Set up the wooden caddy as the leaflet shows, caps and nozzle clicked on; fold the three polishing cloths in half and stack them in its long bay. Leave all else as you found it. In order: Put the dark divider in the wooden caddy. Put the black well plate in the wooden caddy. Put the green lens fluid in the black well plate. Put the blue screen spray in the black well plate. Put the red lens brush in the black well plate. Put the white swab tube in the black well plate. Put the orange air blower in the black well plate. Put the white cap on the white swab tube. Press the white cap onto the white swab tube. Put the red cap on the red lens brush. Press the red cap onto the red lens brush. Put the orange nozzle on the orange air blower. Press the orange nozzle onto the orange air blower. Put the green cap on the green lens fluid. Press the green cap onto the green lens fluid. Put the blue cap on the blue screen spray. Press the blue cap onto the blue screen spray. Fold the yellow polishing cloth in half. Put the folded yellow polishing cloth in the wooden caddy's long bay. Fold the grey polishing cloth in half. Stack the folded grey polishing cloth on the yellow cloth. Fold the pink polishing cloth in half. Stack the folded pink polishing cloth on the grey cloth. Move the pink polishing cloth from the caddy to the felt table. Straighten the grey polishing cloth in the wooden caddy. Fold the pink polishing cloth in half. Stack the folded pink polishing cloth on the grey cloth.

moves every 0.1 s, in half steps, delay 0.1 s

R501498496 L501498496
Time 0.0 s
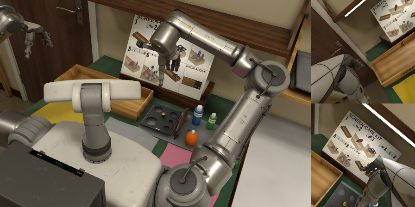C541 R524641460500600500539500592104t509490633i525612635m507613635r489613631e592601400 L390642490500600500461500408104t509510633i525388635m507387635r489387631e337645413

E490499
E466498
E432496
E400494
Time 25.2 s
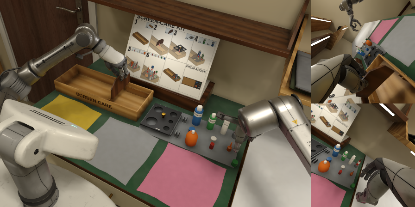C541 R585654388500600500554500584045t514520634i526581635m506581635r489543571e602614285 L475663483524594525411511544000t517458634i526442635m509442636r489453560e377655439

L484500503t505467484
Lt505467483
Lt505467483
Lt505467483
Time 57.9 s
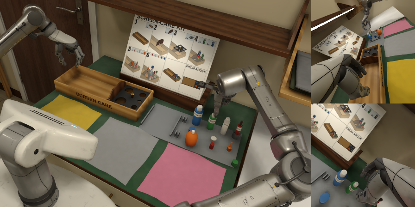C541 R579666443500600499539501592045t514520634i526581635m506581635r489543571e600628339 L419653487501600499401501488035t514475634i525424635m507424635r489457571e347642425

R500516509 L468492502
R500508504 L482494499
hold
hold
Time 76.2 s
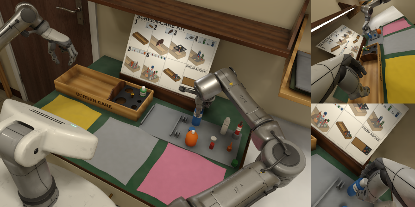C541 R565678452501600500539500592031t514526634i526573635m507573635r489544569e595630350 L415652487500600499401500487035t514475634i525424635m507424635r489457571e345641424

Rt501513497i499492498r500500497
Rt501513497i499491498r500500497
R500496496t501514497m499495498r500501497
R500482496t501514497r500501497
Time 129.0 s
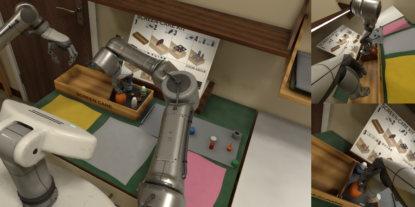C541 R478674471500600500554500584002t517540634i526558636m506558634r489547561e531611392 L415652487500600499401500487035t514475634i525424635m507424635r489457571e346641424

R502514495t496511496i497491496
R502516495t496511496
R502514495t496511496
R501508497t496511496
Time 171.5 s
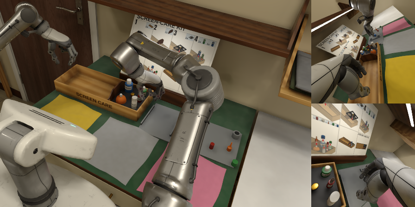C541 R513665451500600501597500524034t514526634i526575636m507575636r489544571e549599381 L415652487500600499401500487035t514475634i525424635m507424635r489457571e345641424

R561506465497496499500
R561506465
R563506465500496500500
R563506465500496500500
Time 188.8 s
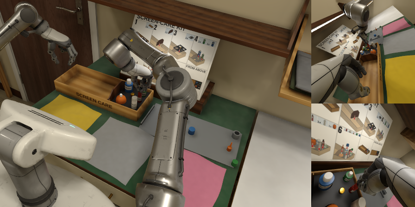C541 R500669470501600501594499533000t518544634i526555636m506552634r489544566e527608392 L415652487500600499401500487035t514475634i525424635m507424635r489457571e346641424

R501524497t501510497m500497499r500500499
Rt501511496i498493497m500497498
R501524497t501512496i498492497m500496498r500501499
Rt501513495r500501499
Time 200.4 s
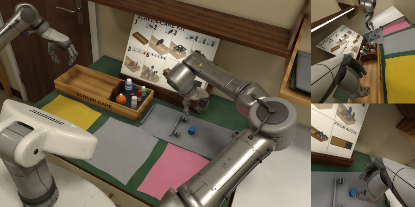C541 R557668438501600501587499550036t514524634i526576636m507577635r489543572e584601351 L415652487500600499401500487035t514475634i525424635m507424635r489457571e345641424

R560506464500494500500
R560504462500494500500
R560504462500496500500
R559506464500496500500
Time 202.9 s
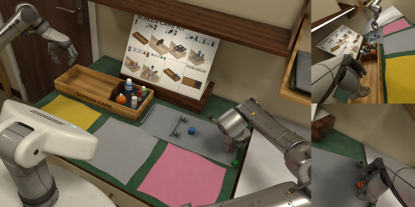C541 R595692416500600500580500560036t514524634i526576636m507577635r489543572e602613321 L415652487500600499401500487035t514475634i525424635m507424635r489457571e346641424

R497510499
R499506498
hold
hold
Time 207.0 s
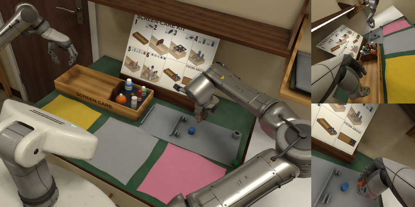C541 R559667433501600500566500575011t516534634i526561636m507561635r489546561e590601341 L415652487500600499401500487035t514475634i525424635m507424635r489457571e345641424

R436474527501490502500
R436480529501492502500
R436488529
R434494528500498500500
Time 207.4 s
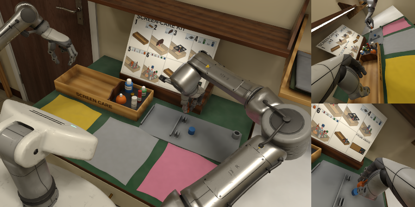C541 R545663439500600500562500579011t516534634i526561636m507561635r489546561e583598351 L415652487500600499401500487035t514475634i525424635m507424635r489457571e345641424

R432496529
R432498529
R434498528
R434498528
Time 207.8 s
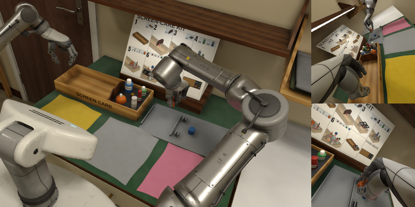C541 R532663445500600499561500579011t516534634i526561636m507561635r489546561e576598359 L415652487500600499401500487035t514475634i525424635m507424635r489457571e345641424

R434498528
R434498528e443498548
R433500531
R432498529
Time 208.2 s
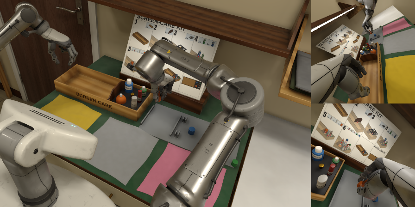C541 R516663453500600499561500579011t516534634i526561636m507561635r489546561e562597372 L415652487500600499401500487035t514475634i525424635m507424635r489457571e345641424

R434498528
R434498528
R432500529t501509497
R432498529
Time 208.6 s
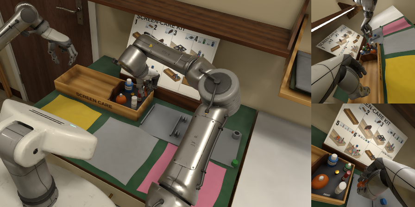C541 R502663459500600499561501579011t516534634i526561636m507561635r489546561e550598380 L415652487500600499401500487035t514475634i525424635m507424635r489457571e346641424

R434498528t501510497m499497499
R434498528t501511497r500500499
R434498528t501512497i499493498m499496498
R437502526t501510498i499494498
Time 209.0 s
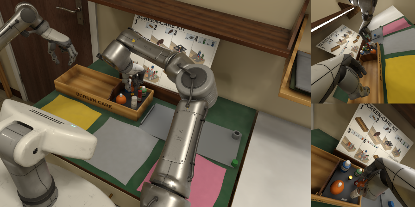C541 R487663466500600499561501579010t516535634i526562636m506561635r489546560e536600387 L415652487500600499401500487035t514475634i525424635m507424635r489457571e346641424

R445512523t501511497i498492497
R461524516t500510497
R481538506t500508498i498493498m500498500
R495540502t500507498m500499500
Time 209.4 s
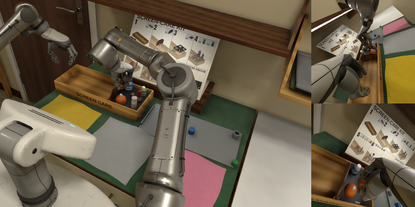C541 R479668470500600499561500579009t516535634i526562636m506560635r489546560e527604391 L415652487500600499401500487035t514475634i525424635m507424635r489457571e346641424

R502534499t500507498
R501520497t500507498
R500508496t500507498
Rt500507498
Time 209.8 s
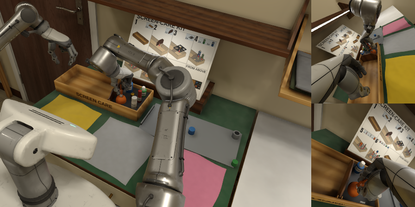C541 R478673470500600500561500579010t516535634i526562636m506560635r489546560e527607392 L415652487500600499401500487035t514475634i525424635m507424635r489457571e346641424

Rt500507498
Rt500507498
R501498497502500499500t500508498
Rt500508498
R503498497504500500500t500508498m501500500
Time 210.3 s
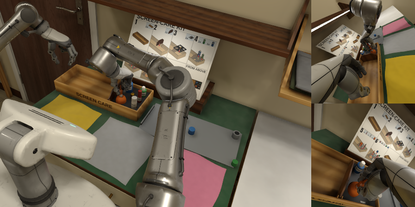C541 R478673470500600500561499579010t516535634i526562636m506560635r489546560e527607391 L415652487500600499401500487035t514475634i525424635m507424635r489457571e346641424

R503498497508500498500t500507498
R503498497508500498500t500507498
R503498497508500498500t500507498m500499499
R503502497508500498500t500507498
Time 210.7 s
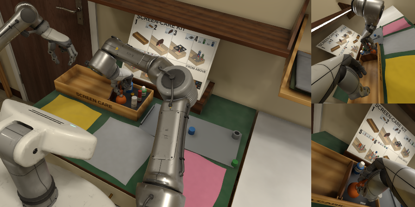C541 R479673470501600506561495579010t516535634i526562636m507561635r489546560e528605391 L415652487500600499401500487035t514475634i525424635m507424635r489457571e346641424

R503508497t500507498
R503510497t500507498m500499500r500500501
R501508497t500507498
R501504497t500507498
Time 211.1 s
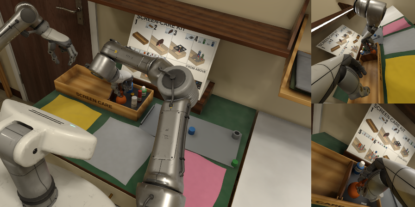C541 R479675470502600508561493579010t516535634i526561636m507560635r489546561e528606391 L415652487500600499401500487035t514475634i525424635m507424635r489457571e346641424

Rt500508498
Rt500509497i498493497m500498499r500500499
Rt500510497i498492497
Rt500511497
R501502497t500511497
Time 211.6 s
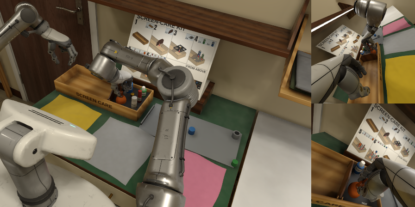C541 R479675470502600508561493579010t516535634i526561636m507560635r489546560e528606391 L415652487500600499401500487035t514475634i525424635m507424635r489457571e346641424

R501504497t500511497
R502508499t500511497
R502508499t500511497
R501508497t500511497
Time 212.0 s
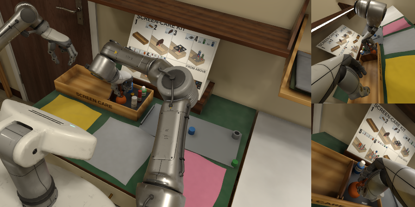C541 R479676470502600508561493579009t516535634i526561636m507560635r489546560e528606391 L415652487500600499401500487035t514475634i525424635m507424635r489457571e346641424

Rt500511497
Rt500511497
Rt499510497
Rt499510497
Rt499510497
R504500498t499510497m500499500
Rt499510497
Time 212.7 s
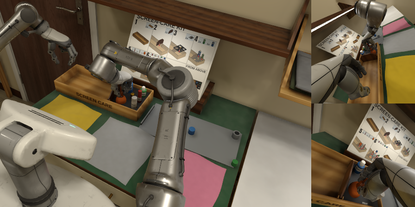C541 R479676470502600508561493579009t516535633i526561636m507560635r489546560e528606391 L415652487500600499401500487035t514475634i525424635m507424635r489457571e346641424

R501500497t499510497
Rt499510497i498491497
Rt499510497
Rt499510497
Rt500505499i499496499m500499500
Rt500501500i499500500m500499500
Rt500499500i500501500m500501500
hold
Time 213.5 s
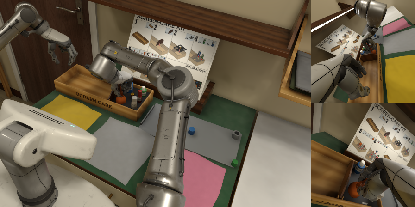C541 R479676470502600508561493579011t516534634i526563636m507560635r489546560e528606391 L415652487500600499401500487035t514475634i525424635m507424635r489457571e346641424

Rt500499500i500501500m500502500
Rt500499500m500502500
Rt499495500i500505499m500506500r500500501
Rt499493500i500509499m500510500r500498505
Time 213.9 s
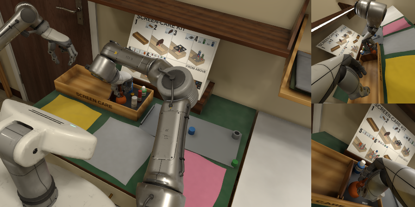C541 R479676470502600508561493579014t516533634i526564636m507562635r489546560e528606391 L415652487500600499401500487035t514475634i525424635m507424635r489457571e346641424

Rm500508500r500499506
Rt500498500i499504500r500499506
Rt500501500r500499506
Rt500502500r500499505
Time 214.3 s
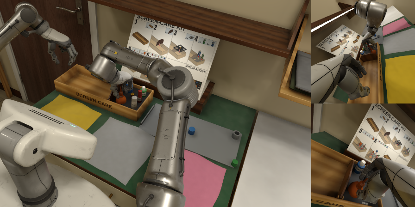C541 R479676470502600508561493579028t515527634i525572636m507571635r489544568e528606391 L415652487500600499401500487035t514475634i525424635m507424635r489457571e346641424

Rt500503500
hold
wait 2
R501494497498500501500
R501488497496500500500
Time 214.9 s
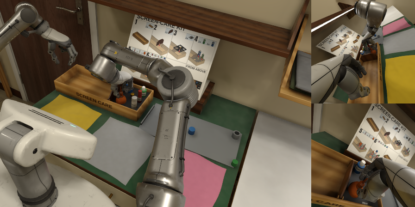C541 R479676470502600508561493579026t515530634i525572636m507571635r489544571e528606391 L415652487500600499401500487035t514475634i525424635m507424635r489457571e346641424

R500482496492500502500
R498480495490500502500
R498484496492500502500
R499490498
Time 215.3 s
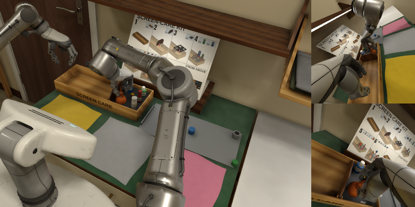C541 R479673470501600502561498579026t515530634i525572636m507571635r489544571e527606391 L415652487500600499401500487035t514475634i525424635m507424635r489457571e346641424

R501494497498500501500
hold
hold
R501498497
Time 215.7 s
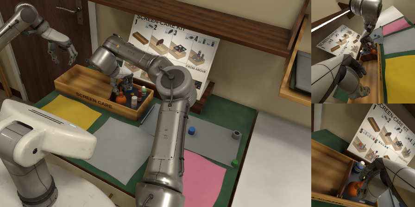C541 R479672470500600500561500579026t515530634i525572636m507571635r489544571e527606391 L415652487500600499401500487035t514475634i525424635m507424635r489457571e346641424

Ri500498500m500499500
Rt500503500i500495500m500496500
Ri500495500
Rt500503500i500494500m500495500
Rt500503501i500494500m500495501
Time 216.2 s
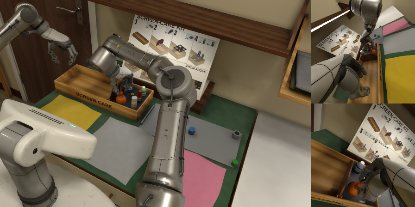C541 R479672470500600500561500579018t516533634i525566636m507567635r489544571e527606391 L415652487500600499401500487035t514475634i525424635m507424635r489457571e346641424

Ri500494499m500495500
Rt501504500i500494500m500495500
Rt501506500i500495500m500494500
Rt501506500i500497500m500495500
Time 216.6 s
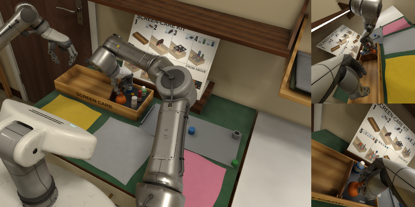C541 R479672470500600500561500579007t516537634i526560636m507561636r489544571e527606391 L415652487500600499401500487035t514475634i525424635m507424635r489457571e346641424

Rt501505500i500501500m500494500
Rt500503499i500497499m500498499
Rt501507497i499494498m500496497r500500498
Rt501508497i499493498r500500497
Rt501510497i498493498m499494497r500500497
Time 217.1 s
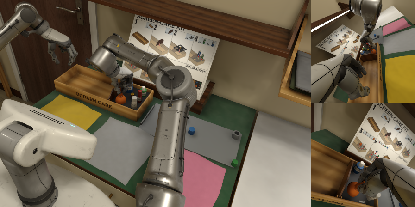C541 R479672470500600500561500579003t517539634i526558635m507558636r489544570e527606391 L415652487500600499401500487035t514475634i525424635m507424635r489457571e346641424

Rt501511497r500500497
Rt501512497i498493498m499493498r500500497
R499498498t501513496m500494497r500500497
Rt501513496i498492497r500501497
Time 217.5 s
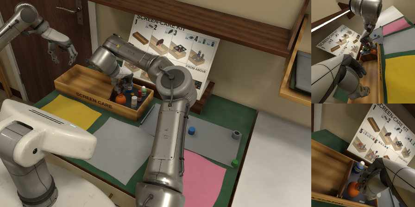C541 R479672470500600500561499579000t517540634i526558636m506556635r489544566e527606391 L415652487500600499401500487035t514475634i525424635m507424635r489457571e346641424

Rt501512496m500495497r500501497
Rt501512496r500501497
Rt501512496r500501497
Rt501512496
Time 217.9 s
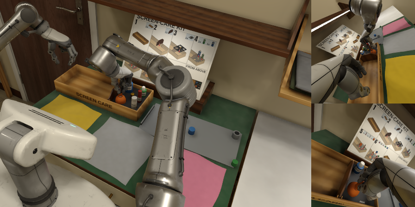C541 R478672470500600500561499579000t517541634i526558636m507556635r489545562e527606391 L415652487500600499401500487035t514475634i525424635m507424635r489457571e346641424

Rt501512496r500501499
Rt501512496
hold
Rt501513495
R501500497t501513495
R503502497t501513496i498491497m500494497
